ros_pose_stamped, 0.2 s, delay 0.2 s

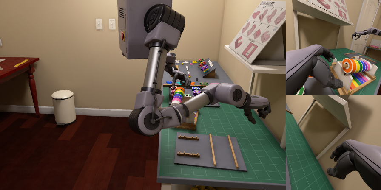R 410 -310 217, 42 0 -91, 88 25 41, 30, tips 15 24 124, 22 69 125, 5 69 126, -11 40 66, -27 38 59. L 327 324 134, -29 -72 -63, -79 56 -27, 72, tips 15 -3 125, 24 -90 126, 5 -90 125, -11 -40 62, -27 -39 56. Base. Camera -234 -1056 670, 20 90 -38, 98 -22 0
right_pose: {position: {x: 0.4099, y: -0.3096, z: 0.2170}, orientation: {x: 0.596, y: 0.773, z: 0.133, w: 0.171}}
right_gripper: {position: 0.0296}
right_thumb: {thumb_x: 0.0147, thumb_y: 0.0245, thumb_z: 0.1240}
right_index: {index_x: 0.0225, index_y: 0.0693, index_z: 0.1254}
right_middle: {middle_x: 0.0050, middle_y: 0.0689, middle_z: 0.1257}
right_ring: {ring_x: -0.0113, ring_y: 0.0402, ring_z: 0.0656}
right_little: {little_x: -0.0271, little_y: 0.0377, little_z: 0.0593}
left_pose: {position: {x: 0.3268, y: 0.3244, z: 0.1344}, orientation: {x: 0.364, y: -0.826, z: 0.298, w: 0.309}}
left_gripper: {position: 0.0722}
left_thumb: {thumb_x: 0.0147, thumb_y: -0.0030, thumb_z: 0.1245}
left_index: {index_x: 0.0244, index_y: -0.0900, index_z: 0.1258}
left_middle: {middle_x: 0.0050, middle_y: -0.0903, middle_z: 0.1255}
left_ring: {ring_x: -0.0114, ring_y: -0.0403, ring_z: 0.0619}
left_little: {little_x: -0.0273, little_y: -0.0386, little_z: 0.0558}
base: {forward: 0.0000, left: 0.0000, turn_left: 0.000}

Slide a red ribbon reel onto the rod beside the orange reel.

right_pose: {position: {x: 0.4098, y: -0.3100, z: 0.2171}, orientation: {x: 0.596, y: 0.773, z: 0.133, w: 0.171}}
right_thumb: {thumb_x: 0.0148, thumb_y: 0.0241, thumb_z: 0.1248}
right_index: {index_x: 0.0229, index_y: 0.0689, index_z: 0.1254}
right_ring: {ring_x: -0.0115, ring_y: 0.0403, ring_z: 0.0650}
right_little: {little_x: -0.0273, little_y: 0.0377, little_z: 0.0594}
left_pose: {position: {x: 0.3416, y: 0.3893, z: 0.1255}, orientation: {x: 0.343, y: -0.895, z: 0.215, w: 0.188}}
left_gripper: {position: 0.0730}
left_thumb: {thumb_x: 0.0147, thumb_y: -0.0022, thumb_z: 0.1245}
left_index: {index_x: 0.0247, index_y: -0.0905, index_z: 0.1258}
left_middle: {middle_x: 0.0050, middle_y: -0.0909, middle_z: 0.1254}
left_ring: {ring_x: -0.0115, ring_y: -0.0404, ring_z: 0.0650}
left_little: {little_x: -0.0274, little_y: -0.0378, little_z: 0.0586}
base: {forward: -0.0001, left: 0.0001, turn_left: 0.000}
